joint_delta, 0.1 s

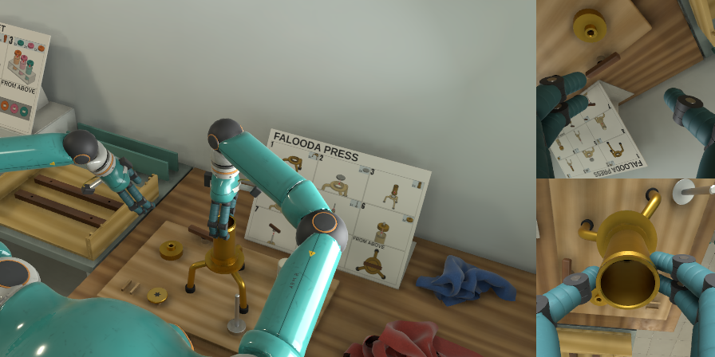R joints 114 28 -68 72 100 -101 -120, 492 40 213, 0 0 -100, -98 -18 0, 42, tips 0 -29 145, 12 29 146, -12 30 146. L joints 93 95 -67 122 -93 59 99, 510 276 203, 54 -20 -81, 64 73 25, 70, tips 0 44 145, 12 -43 147, -12 -43 147. Torso joints 459. Base. Camera -485 -483 1160, 74 32 -59, 43 -90 4

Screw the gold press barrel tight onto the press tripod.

R497500500501498502500485t500530488i500477493m500476493 L500500500500500500500501t500500500i500500499m500500499 B500500500
